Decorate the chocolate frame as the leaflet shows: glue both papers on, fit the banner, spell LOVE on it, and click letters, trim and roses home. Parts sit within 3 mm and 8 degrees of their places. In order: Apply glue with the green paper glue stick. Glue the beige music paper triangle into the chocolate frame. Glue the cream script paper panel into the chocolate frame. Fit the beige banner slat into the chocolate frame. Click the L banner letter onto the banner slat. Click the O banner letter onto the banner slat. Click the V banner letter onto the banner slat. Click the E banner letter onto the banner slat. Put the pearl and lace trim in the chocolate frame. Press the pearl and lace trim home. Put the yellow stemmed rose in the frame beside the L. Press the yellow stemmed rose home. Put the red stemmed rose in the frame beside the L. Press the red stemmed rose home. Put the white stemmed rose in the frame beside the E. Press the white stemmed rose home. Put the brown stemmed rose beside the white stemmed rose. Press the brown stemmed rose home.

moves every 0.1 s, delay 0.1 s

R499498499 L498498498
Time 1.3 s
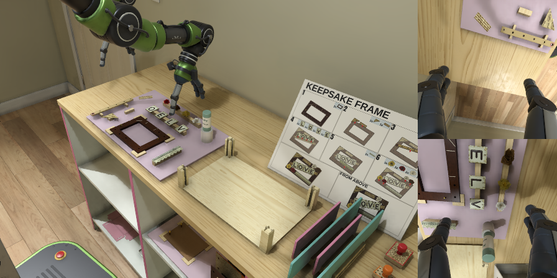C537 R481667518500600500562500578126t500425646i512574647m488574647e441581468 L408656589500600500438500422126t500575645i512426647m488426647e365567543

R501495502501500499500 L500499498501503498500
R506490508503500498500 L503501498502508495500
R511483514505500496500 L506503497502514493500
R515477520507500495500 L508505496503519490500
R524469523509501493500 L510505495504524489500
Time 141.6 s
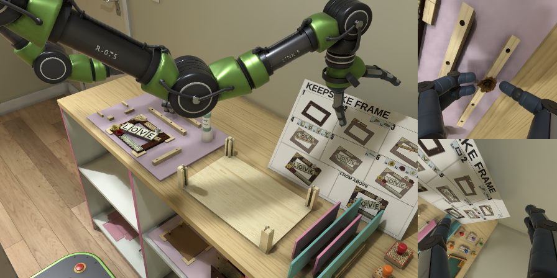C537 R595617436569571516569429516126t500425646i512574647m488574647e489594411 L468691546500600500541500591035t500527630i512475630m488475631e383619494

Lt500495500i500505500m500505500
Lt500495500i500505500m500505500
Lt500500499i500505500m500500499
Lt500501499i500505500m500500499
Li500505500
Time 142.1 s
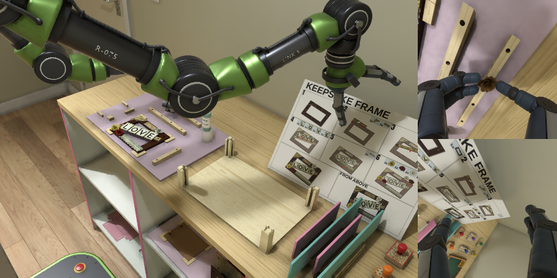C537 R595617436569571516569429516126t500425646i512574647m488574647e489594411 L468691546500600500541500591024t500521630i512482630m488479631e383619494

Li500505500
Li500505500
Li500505500
Lt500499500i500501500m500501500
Lt500495498i500502498m500503499
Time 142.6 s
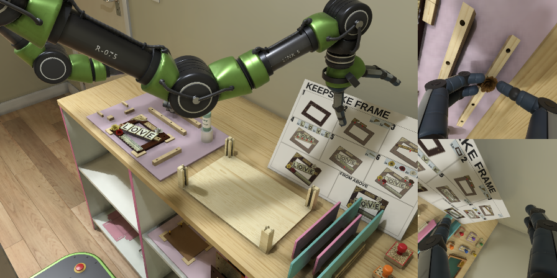C537 R595617436569571516569429516126t500425646i512574647m488574647e489594411 L468691546500600500541500591022t500523629i512488631m488479630e383619494

Lt500492496i500504497m500505498
hold
Li500505498m500505499
Lt500495498m500505498
hold
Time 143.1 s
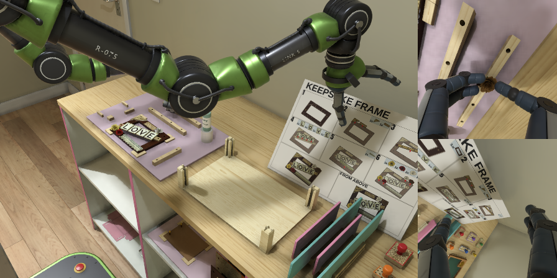C537 R595617436569571516569429516126t500425646i512574647m488574647e489594411 L468691546500600500541500591019t500520628i512489630m488480630e383619494

Lm500506498
Li500505497
hold
hold
L499492499
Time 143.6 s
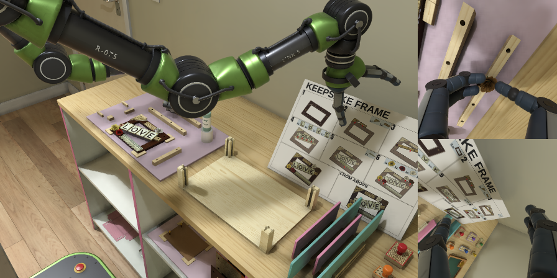C537 R595617436569571516569429516126t500425646i512574647m488574647e489594411 L468691546500600500541500591018t500520628i512489630m488481630e383619494

L498485495
L496481482
L494483466
L493488451
L491494441500501500500t500494498i500506497m500506497
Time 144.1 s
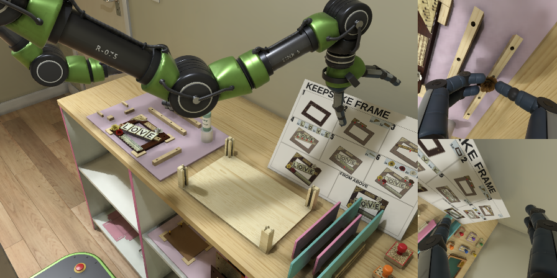C537 R595617436569571516569429516126t500425646i512574647m488574647e489594411 L468686542500600500541500591018t500520628i512489630m488481630e381621492

L491497435t500493498m500507497
L490499434t500492497i500507496m500507496
L491499436500501500500t500491496m500508496
L491500440i500508496
L492500451499501501500
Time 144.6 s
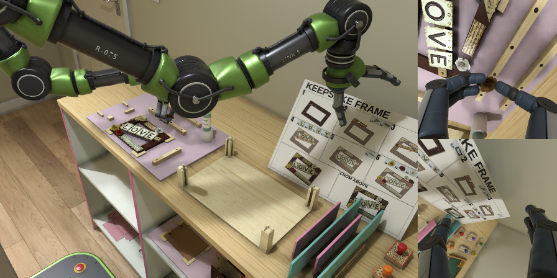C537 R595617436569571516569429516126t500425646i512574647m488574647e489594411 L464685517501600501542499591018t500520628i512489630m488481630e372627482

L493500462499501501500t500493497i500507496
L496499478t500495498i500505497m500506497
hold
hold
hold
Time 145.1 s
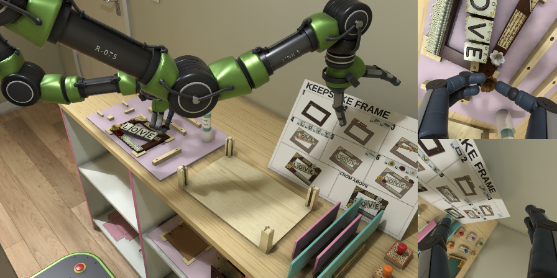C537 R595617436569571516569429516126t500425646i512574647m488574647e489594411 L462685503500600500543500590018t500520628i512489630m488481630e368628477

L499499499
hold
L497503500
L495510501
L494515502
L495515502500500499500
L496512502
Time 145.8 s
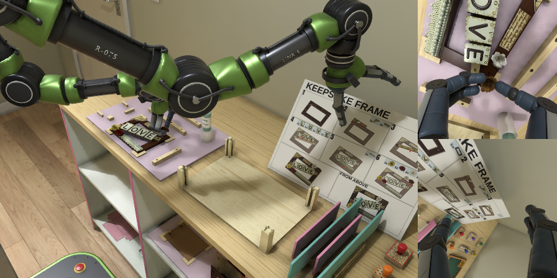C537 R595617436569571516569429516126t500425646i512574647m488574647e489594411 L461687503500600500543500590018t500520628i512489630m488481630e368628477

L497509501
L498506501
hold
hold
L499500500
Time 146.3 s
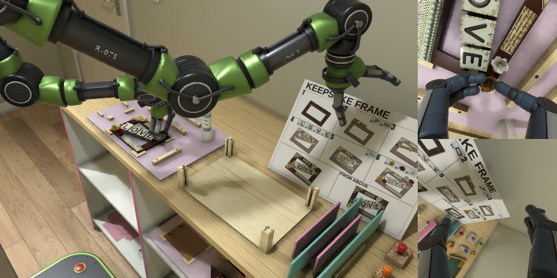C537 R595617436569571516569429516126t500425646i512574647m488574647e489594411 L461691504500600500543500590018t500520628i512489630m488481630e367629477

L499500500
hold
Lt500496499i500504498m500505498
Lt500499499i500501499m500502499
Lt500501500i500499500m500499500
Lt500502500i500498500m500498500
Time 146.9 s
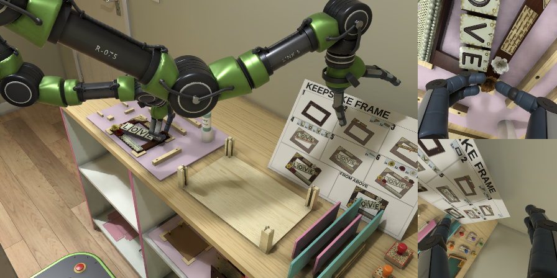C537 R595617436569571516569429516126t500425646i512574647m488574647e489594411 L461692504500600500543500590019t500521629i512489630m488481630e367629477

Lt500503500i500497500m500496500
Lt500504500i500496500m500495500
Lt500506500i500486500m500494500
Lt500504500
hold
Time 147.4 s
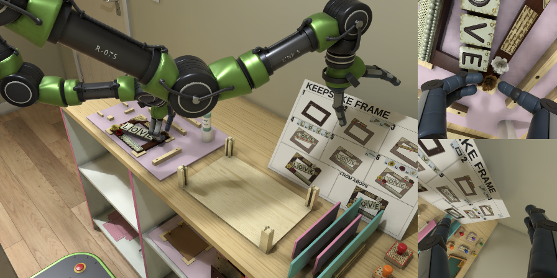C537 R595617436569571516569429516126t500425646i512574647m488574647e489594411 L461692504500600500543500590030t500526629i512482630m488475630e367629477

Li500494500
hold
Li500497501
hold
L499499500
L499498500
L499495500
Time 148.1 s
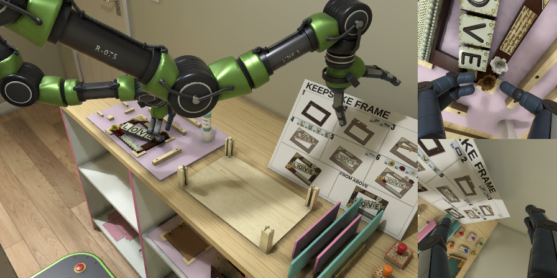C537 R595617436569571516569429516126t500425646i512574647m488574647e489594411 L461691504500600500543500590038t500528629i512473630m488473630e367629477

L498491500i500498501
L498488500i500500501
L498487498i500501500
L495490492
L492495486
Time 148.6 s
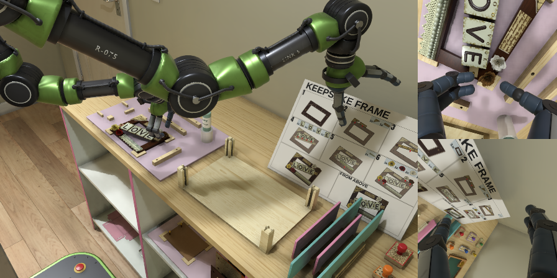C537 R595617436569571516569429516126t500425646i512574647m488574647e489594411 L461688503501600500543500590039t500528629i512472631m488473630e367629477

L491499484
L492502485
L494505490
L496506495
L498505498
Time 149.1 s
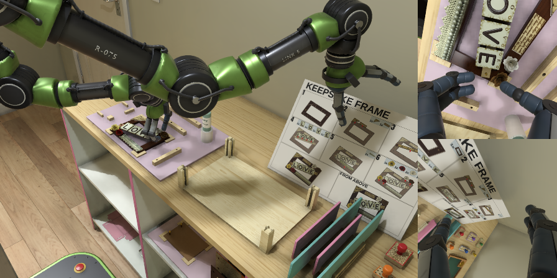C537 R594617436569571516569429516126t500425646i512574647m488574647e489594411 L458688498501600500543500590039t500528629i512472631m488473630e364630476

hold
Lt500500501
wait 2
L498497500
L499493501t500500501
L501491505
L505492510500499500500
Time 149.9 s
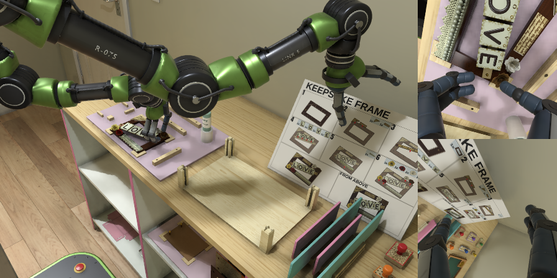C537 R595617436569571516569429516126t500425646i512574647m488574647e489594411 L458688498500600500543500590038t500528630i512472631m488473630e364630476

L507495514500498500500
L507497515
L505498512
hold
hold
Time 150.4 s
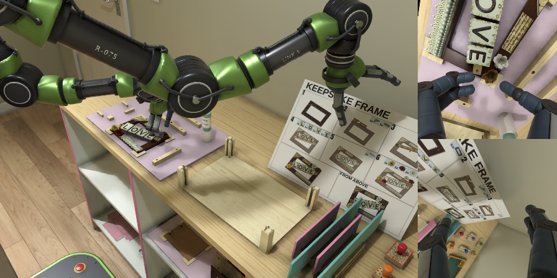C537 R595617436569571516569429516126t500425646i512574647m488574647e489594411 L461686503500600500541500591038t500528630i512472631m488473630e367629477

hold
hold
L498492500t500508504i500492504m500492505
L498483500t500516514i500488513m500487513
L497472500i500490512m500489512
L496464500i500495507
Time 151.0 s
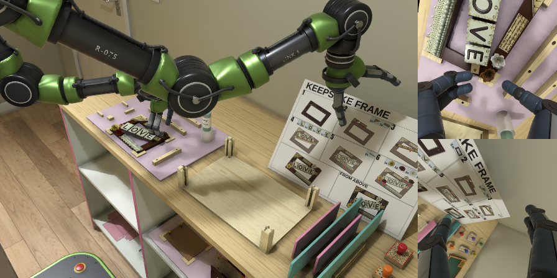C537 R595617436569571516569429516126t500425646i512574647m488574647e489594411 L461685503500600500541500591053t500536636i512465637m488466637e367629477

L494458501i500496504m500496504
L491456501i500497502m500497502
L481460503500503501500
L468467505500506501500
L454479507500509501500
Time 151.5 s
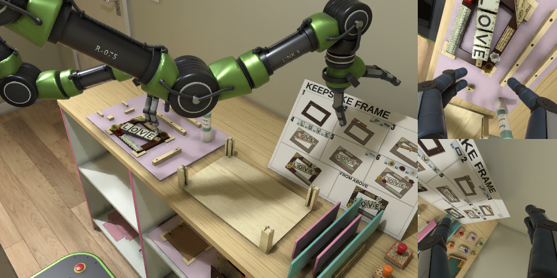C537 R595617436569571516569429516126t500425646i512574647m488574647e489594411 L459669504501600500542499591070t500544644i512457645m488457645e366629477

L447488508500510500500
L451495507500509500500
L461498506500508500500
L476499503
L488500502
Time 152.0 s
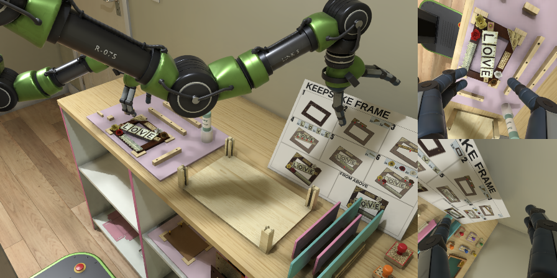C537 R594616436569571516569429516126t500425646i512574647m488574647e489594411 L441664507501600500552499585070t500544644i512457645m488457645e350632476

hold
hold
hold
hold
hold
